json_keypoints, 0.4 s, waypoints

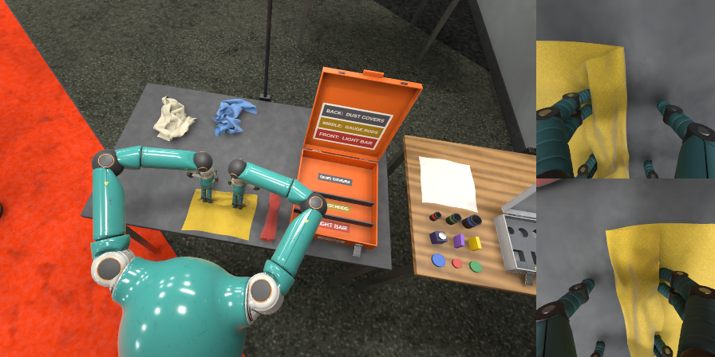R 491 -69 21, 0 -1 -100, -100 2 0, 88, tips 0 -52 146, 12 52 147, -12 52 146. L 495 62 21, 0 -1 -100, 100 -1 0, 88, tips 0 53 146, 12 -52 146, -12 -53 146. Base. Camera 21 -215 1124, 46 3 -89, 16 -99 5
{"right": {"points": [491.6, -68.1, 140.5, 545.1, -70.4, 20.4, 437.5, -68.0, 20.6], "thumb": [0.0, -52.5, 146.0], "index": [11.5, 52.5, 146.9], "middle": [-11.5, 52.2, 146.5]}, "left": {"points": [495.7, 63.3, 141.2, 549.6, 61.6, 21.1, 441.4, 63.1, 21.3], "thumb": [0.0, 52.8, 145.9], "index": [11.5, -52.3, 146.4], "middle": [-11.5, -52.7, 146.3]}, "base": [0.0, 0.0, 0.000]}

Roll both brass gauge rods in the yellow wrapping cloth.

{"right": {"points": [506.0, -67.9, 140.5, 559.7, -70.2, 20.5, 452.2, -67.9, 20.5], "thumb": [0.0, -52.3, 145.8], "index": [11.5, 52.1, 147.0], "middle": [-11.5, 51.8, 146.5]}, "left": {"points": [510.2, 63.3, 140.5, 563.9, 61.5, 20.5, 456.4, 63.0, 20.5], "thumb": [0.0, 53.1, 145.9], "index": [11.5, -52.5, 147.0], "middle": [-11.5, -50.8, 147.3]}, "base": [0.2, 0.0, 0.000]}
